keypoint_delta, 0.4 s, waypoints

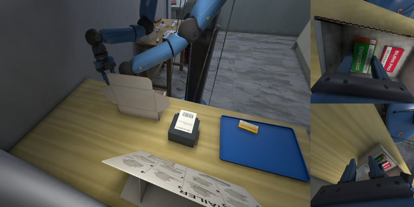R -276 490 619, 11 97 -21, 79 4 61, 36. L -156 604 555, 1 100 0, 96 -1 -28, 51. Base. Camera 635, -6 75 66, 100 7 0

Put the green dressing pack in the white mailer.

R500500500 L501505500494500501503499499 B500500500
